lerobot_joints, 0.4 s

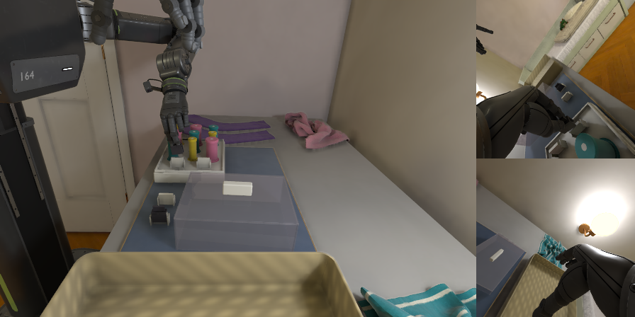R joints -14 128 25 112 102 -53 42, 502 -298 1134, 0 0 -100, 100 0 0, 81, tips 13 -10 103, 18 89 104, 3 90 105, -11 90 102, -24 88 86. L joints 88 44 -106 126 62 -35 10, 407 14 893, 17 -8 -98, -16 98 -10, 0, tips 12 -32 104, 20 -43 106, 4 -45 105, -9 -35 47, -18 -35 43. Torso joints 687. Base. Camera 630 -569 1143, -10 90 -43, 99 13 5
{"right_j1.pos": -14.3, "right_j2.pos": 127.6, "right_j3.pos": 24.9, "right_j4.pos": 111.6, "right_j5.pos": 102.4, "right_j6.pos": -52.7, "right_j7.pos": 41.8, "right_grip.pos": 100, "right_thumb_x.pos": 12.5, "right_thumb_y.pos": -10.3, "right_thumb_z.pos": 103.3, "right_index_x.pos": 17.7, "right_index_y.pos": 89.0, "right_index_z.pos": 104.3, "right_middle_x.pos": 3.3, "right_middle_y.pos": 89.6, "right_middle_z.pos": 105.3, "right_ring_x.pos": -10.5, "right_ring_y.pos": 89.9, "right_ring_z.pos": 102.2, "right_little_x.pos": -23.7, "right_little_y.pos": 87.8, "right_little_z.pos": 85.8, "left_j1.pos": 88.0, "left_j2.pos": 43.8, "left_j3.pos": -106.0, "left_j4.pos": 125.8, "left_j5.pos": 62.2, "left_j6.pos": -34.9, "left_j7.pos": 9.7, "left_grip.pos": 0, "left_thumb_x.pos": 11.8, "left_thumb_y.pos": -32.5, "left_thumb_z.pos": 104.4, "left_index_x.pos": 19.7, "left_index_y.pos": -43.4, "left_index_z.pos": 105.8, "left_middle_x.pos": 4.3, "left_middle_y.pos": -44.8, "left_middle_z.pos": 104.8, "left_ring_x.pos": -8.8, "left_ring_y.pos": -34.8, "left_ring_z.pos": 47.1, "left_little_x.pos": -18.3, "left_little_y.pos": -34.8, "left_little_z.pos": 42.5, "t1.pos": 687.4, "forward.pos": 0.0, "left.pos": 0.0, "turn_left.pos": 0.0}

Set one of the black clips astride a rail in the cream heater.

{"right_j1.pos": -14.3, "right_j2.pos": 127.6, "right_j3.pos": 24.8, "right_j4.pos": 111.6, "right_j5.pos": 102.4, "right_j6.pos": -52.7, "right_j7.pos": 41.8, "right_grip.pos": 100, "right_thumb_x.pos": 12.5, "right_thumb_y.pos": -10.3, "right_thumb_z.pos": 103.3, "right_index_x.pos": 17.8, "right_index_y.pos": 89.0, "right_index_z.pos": 104.3, "right_middle_x.pos": 3.3, "right_middle_y.pos": 89.6, "right_middle_z.pos": 105.3, "right_ring_x.pos": -10.6, "right_ring_y.pos": 89.9, "right_ring_z.pos": 102.2, "right_little_x.pos": -23.7, "right_little_y.pos": 87.8, "right_little_z.pos": 85.8, "left_j1.pos": 87.0, "left_j2.pos": 42.7, "left_j3.pos": -104.9, "left_j4.pos": 126.4, "left_j5.pos": 58.2, "left_j6.pos": -38.5, "left_j7.pos": 15.4, "left_grip.pos": 0, "left_thumb_x.pos": 14.0, "left_thumb_y.pos": -46.6, "left_thumb_z.pos": 99.3, "left_index_x.pos": 17.5, "left_index_y.pos": -35.2, "left_index_z.pos": 102.6, "left_middle_x.pos": 4.7, "left_middle_y.pos": -39.7, "left_middle_z.pos": 102.2, "left_ring_x.pos": -9.0, "left_ring_y.pos": -35.0, "left_ring_z.pos": 47.0, "left_little_x.pos": -17.9, "left_little_y.pos": -34.3, "left_little_z.pos": 42.8, "t1.pos": 687.4, "forward.pos": 0.0, "left.pos": 0.0, "turn_left.pos": 0.0}
